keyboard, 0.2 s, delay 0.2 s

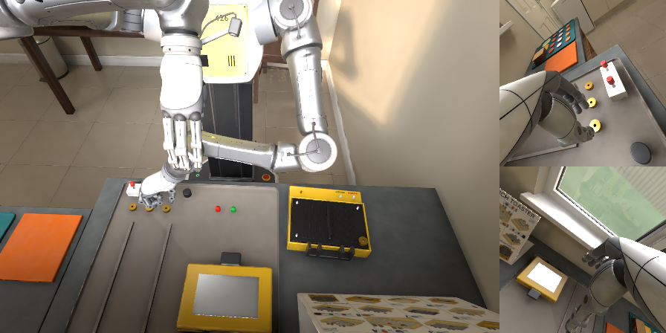R -97 393 392, 0 100 0, -4 0 -100, 104, tips 9 -10 133, 25 112 135, 7 113 135, -11 113 131. L -274 776 506, 0 100 0, 98 0 19, 33, tips 15 -26 134, 25 -75 135, 7 -75 135, -11 -43 71. Base. Camera 836, 0 77 64, 100 0 0

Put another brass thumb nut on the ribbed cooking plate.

L> f1
